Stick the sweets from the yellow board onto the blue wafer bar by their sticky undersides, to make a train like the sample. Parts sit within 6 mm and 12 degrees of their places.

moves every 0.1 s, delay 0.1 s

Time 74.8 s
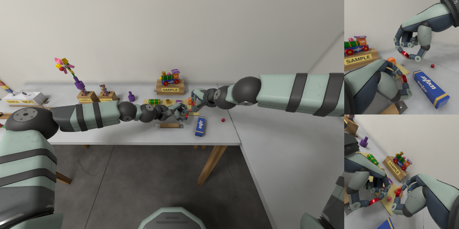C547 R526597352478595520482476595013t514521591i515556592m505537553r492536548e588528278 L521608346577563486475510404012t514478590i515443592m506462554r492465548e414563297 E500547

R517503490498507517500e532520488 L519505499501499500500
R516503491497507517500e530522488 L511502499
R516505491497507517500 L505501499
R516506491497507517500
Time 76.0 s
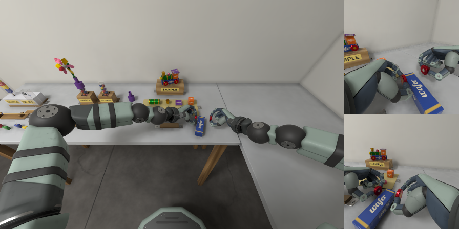C547 R544610342428565525524488596013t514521591i515556592m505537553r492536548e621560260 L529610346577563487475511404012t514478590i515443592m506462554r492465548e422565301 E500547

R501503498500500502500
R500501499500500501500
Rt498502499m500500501
hold
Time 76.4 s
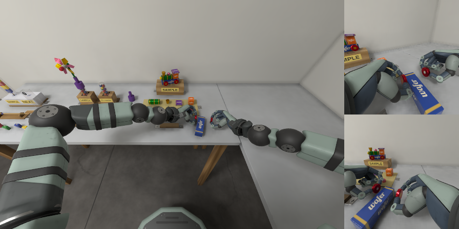C547 R545611342426563526525490596013t514521591i515556592m505537554r492536548e622562258 L529610346577563487475511404012t514478590i515443592m506462554r492465548e422565301 E500547

hold
hold
hold
hold
R497499499 L498499499
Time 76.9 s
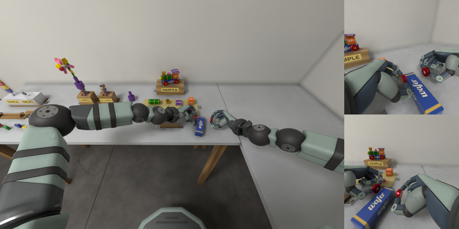C547 R545611342427563526525490596013t513521591i515556592m505537554r492536548e622562259 L529610346577563487475511404012t514478590i515443592m506462554r492465548e422565301 E500547

hold
hold
hold
R492504503500501500500 L502505501500501500500
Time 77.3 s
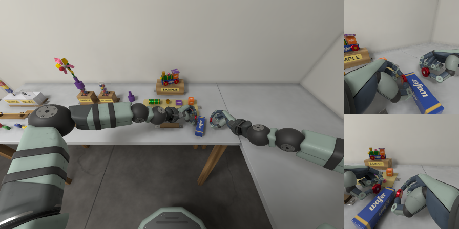C547 R544611342427563526525490596013t513521591i515556592m505537554r492536548e622562259 L529610346577563487475511404012t514478590i515443592m506462554r492465548e422565301 E500547

R486508505500502500500 L504509503500502500500
R487510505500502500500 L503510504
R493508503 L501507502
R497506500 L500506499
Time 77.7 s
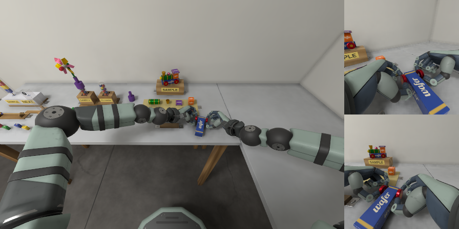C547 R540615344427563527527490596013t513521591i515556592m505537554r492536548e619560265 L530614347576563486474510404012t514478590i515443592m506462554r492465548e424566301 E500547

R499504499 L500504498
R500503499 L499502499
hold
Lt500497499i500506497
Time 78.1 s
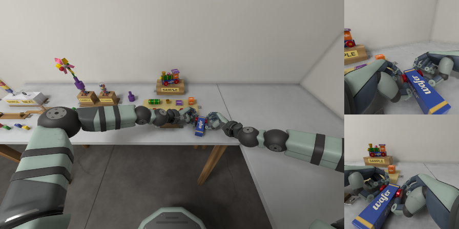C547 R540617344427563527527490596013t513521591i515556592m505537554r492536548e618561266 L530615347576563486474511404012t514478590i515443592m506462554r492465548e424568302 E500547

Lt500496499i501507497m500500499r500499499
Lt500495499i501508497
R499500499 Lt500493498i502509497
Lt500492497i502509496m500500499
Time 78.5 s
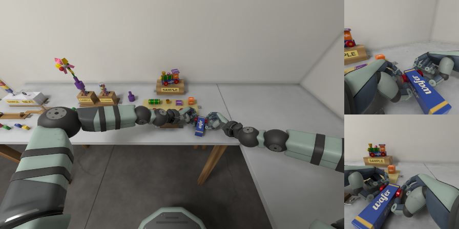C547 R540617344427563527527490596013t513521591i515556592m505537554r492536548e618561266 L530615347576563486474511404013t515479591i514444591m506462554r492464548e424568302 E500547

hold
Li501509496
hold
Rt500503498i501494497m500500499
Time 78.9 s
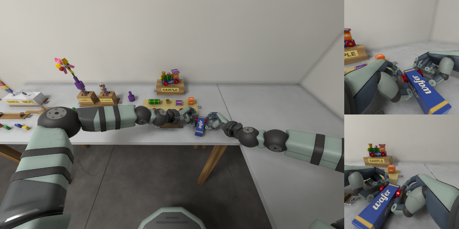C547 R540617344427563527527490596013t513521591i515556592m505537554r492536548e618561267 L530616347576563486474511404012t515479591i515444591m506462553r492464547e424568302 E500547

Rt500503499i501495498 Lt500493497i501507497
Rt500501500i500498500m500500499 Lt500498499i500502499
Rt499500500i500501500m500500501 Lt500501500i500499500
Rt500499500m500500501
